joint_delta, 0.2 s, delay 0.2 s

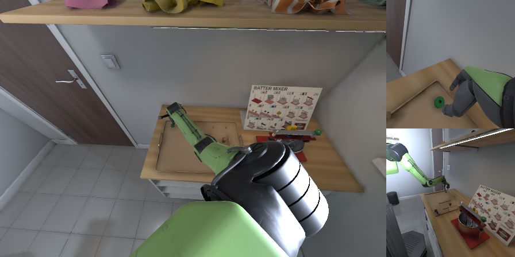R joints 30 15 64 -60 22, 642 -324 62, 0 0 -100, 91 -42 0, 26, tips 15 19 124, 15 75 125, 6 44 74, -10 40 66. Torso joints 790. Base. Head -41 53. Camera 106 -50 737, 46 -40 -80, -65 -76 0

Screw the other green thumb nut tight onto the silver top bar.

R498495478526494499t500500500i500500500m500500500r500500500 B500500500 E500500
